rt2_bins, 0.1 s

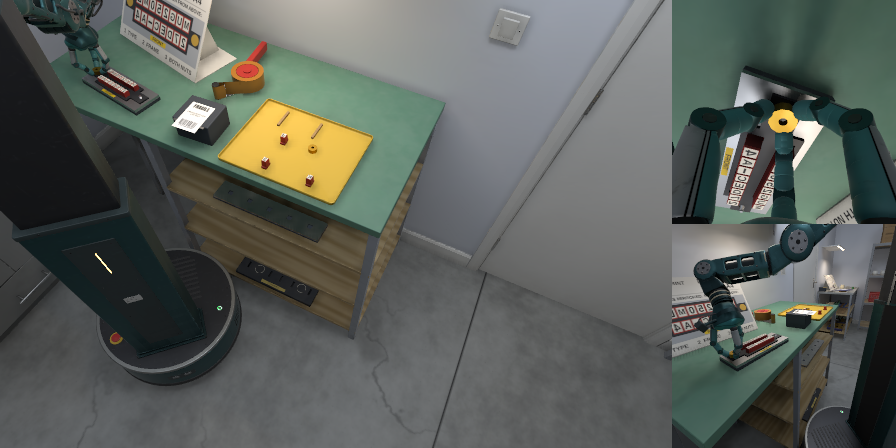R 551 -29 939, 0 0 -100, 44 -90 0, 22, tips 0 -20 152, 16 9 151, -17 10 151. Base. Camera -836 -337 1836, 52 -22 -82, -33 -94 5

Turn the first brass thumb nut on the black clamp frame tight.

0 128 128 128 128 128 85 242 128 128 128 128 128 128 128 128 128 128 128 128
